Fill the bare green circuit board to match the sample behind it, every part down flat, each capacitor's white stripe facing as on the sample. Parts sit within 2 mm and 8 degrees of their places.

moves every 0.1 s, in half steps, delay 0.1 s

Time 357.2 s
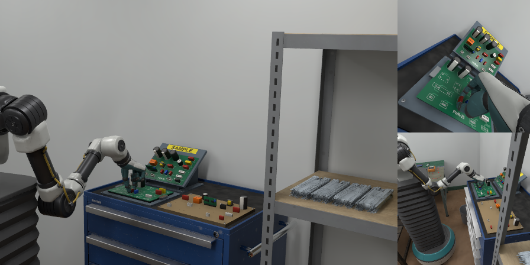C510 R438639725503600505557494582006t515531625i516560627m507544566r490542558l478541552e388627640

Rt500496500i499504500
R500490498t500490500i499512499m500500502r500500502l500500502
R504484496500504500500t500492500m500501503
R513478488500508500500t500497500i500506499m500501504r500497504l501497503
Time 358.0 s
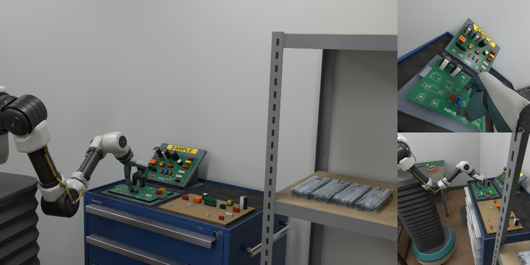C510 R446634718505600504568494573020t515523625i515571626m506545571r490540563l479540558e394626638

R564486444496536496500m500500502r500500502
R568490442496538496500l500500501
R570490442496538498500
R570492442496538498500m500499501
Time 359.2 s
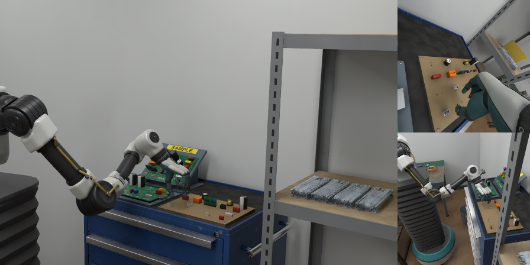C510 R490632683504599490600496501019t515523625i515571626m507543574r491540566l478539559e426615623

R574498439496538500500
R572498440496538500500
R572500440494540501500
R568502442494538501500
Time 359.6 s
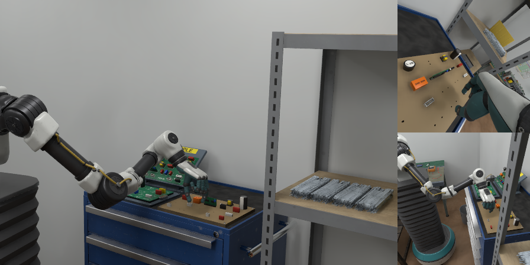C510 R507633669499599486595497470019t515523625i515571626m507543574r491540566l478539559e434608623

R566502446496536500500
R557504451498532500500
R548504458498526500500
R535508468498520500500
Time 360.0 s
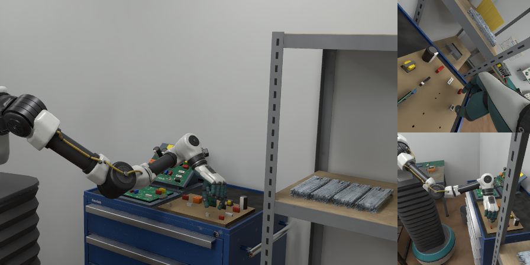C510 R520634658494599484586497449019t515523625i515571626m507543574r491540566l478539559e439601627

R522508479498514500500
R509508489
R502504496
R498502498500500498500
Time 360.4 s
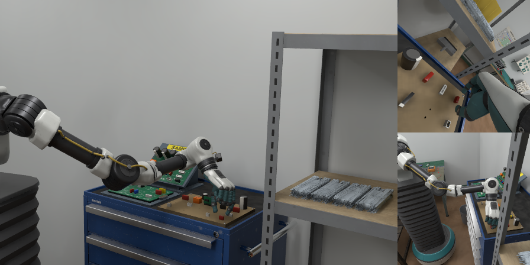C510 R524636656492598484582497443019t515523625i515571626m507543574r491540566l478539559e440598630

hold
hold
hold
R496510498t500507500i500494500
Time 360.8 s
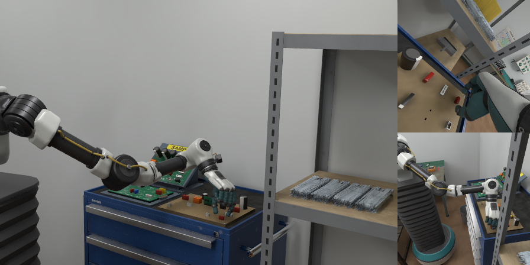C510 R524637656493598484582496443019t515523625i515571626m507543574r491540566l478539559e440598631

R496520498
R496516498t500507500i500493500
Rt500506500i500493500
Rt500506500i500493500
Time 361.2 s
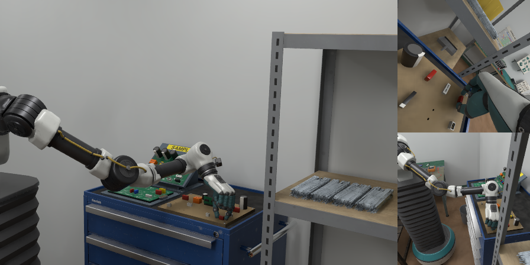C510 R524640656493598484582496443006t515531625i515562626m507543574r491540566l478539559e439599631

Rt500506499i501493499
Rt501505498r500500499
Rt501508497i501492497m500500497r500500497l500500497
Rl501500497
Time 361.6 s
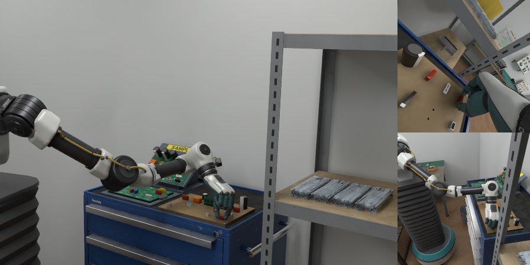C510 R524640656493598484582496443005t515532625i515561626m507543573r491540565l478539559e439599631

Rm500500497r500500497
Rm500500497r500500497l501501498
hold
R496488498i501493498m500500497r499500497l500500498
R496480498m500500497r499501498l500500498
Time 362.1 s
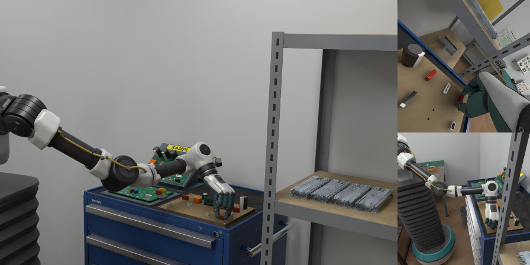C510 R524640656493598484582497443005t515532625i515561626m507544569r491540561l479540555e439599631

R487474506500494500500
R476472517500488500500
R461476527500480500500m500501499r500501499l500501499
R450480536500472500500
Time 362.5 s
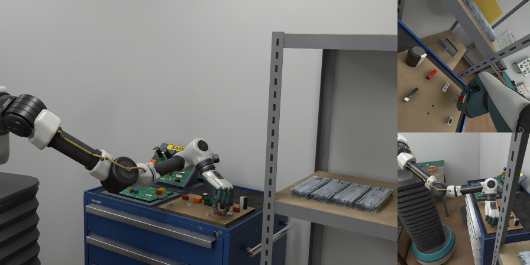C510 R520635659494598483587496450005t515532625i515561626m507544566r490541559l479540553e439601628

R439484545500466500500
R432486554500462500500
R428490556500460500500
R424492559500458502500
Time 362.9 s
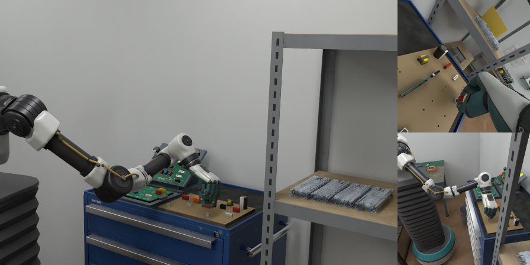C510 R508633668499598482596496471006t515532625i515561626m507545566r490541559l478541553e433609624

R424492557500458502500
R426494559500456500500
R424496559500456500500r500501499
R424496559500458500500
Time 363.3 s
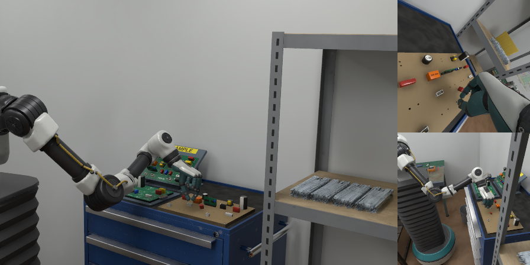C510 R493633681504598482600496502000t516539623i517554624m507545566r490542559l478541553e425616625

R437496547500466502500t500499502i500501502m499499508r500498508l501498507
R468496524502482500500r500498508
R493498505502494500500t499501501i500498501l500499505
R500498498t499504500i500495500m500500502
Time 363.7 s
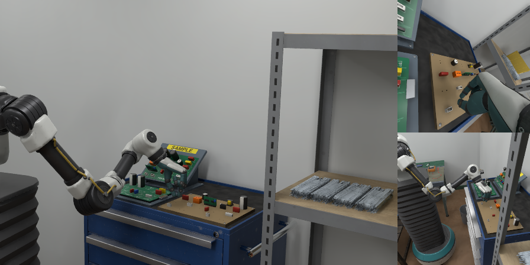C510 R483632689508598484597496522000t515538624i516555626m506543573r490540565l479539559e420619627

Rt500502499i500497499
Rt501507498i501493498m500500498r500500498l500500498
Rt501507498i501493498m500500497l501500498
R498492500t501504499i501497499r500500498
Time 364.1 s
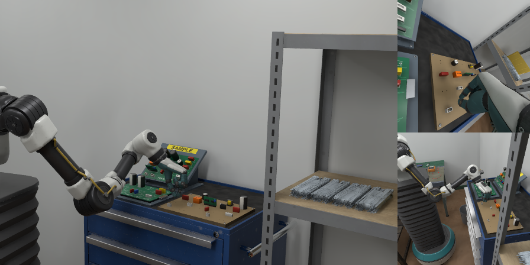C510 R484632688507598484597496522000t515541624i516552626m506543572r490540564l479539558e420619627

R500486498t500493500i499507500m500500501r500500501l501500500
R511480493t500485500i498517500m500500503r500500502l500500502
R523478487t500483500i498517500
R538480482
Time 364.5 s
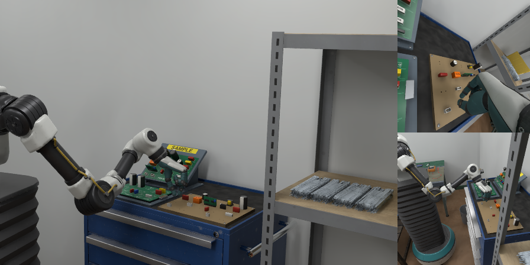C510 R485630688508598484597496522007t515531624i515562626m506543574r490540565l479539559e423617626

R550484476t500495500
R563488471
R573494468
R573498468
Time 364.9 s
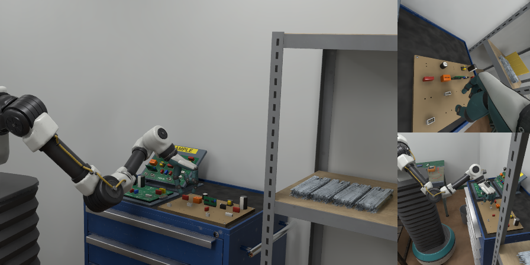C510 R499628682507598484597497522018t515523624i515570626m506543574r490540566l479539560e432611620

R563500471
R548500478
R536504484
R523506489
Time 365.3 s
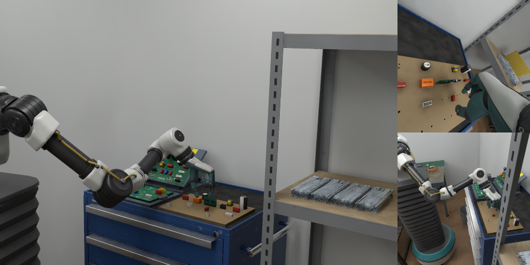C510 R510629677507598484598497522018t515523624i515570626m506543574r490540566l479539560e437606617

R513506492
R504504496
hold
hold
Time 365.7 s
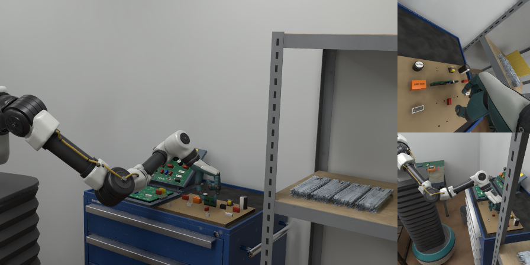C510 R513631676507598484597496522018t515523624i515570626m506543574r490540566l479539560e438606616

hold
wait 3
R498490500
R496482500
R492470503
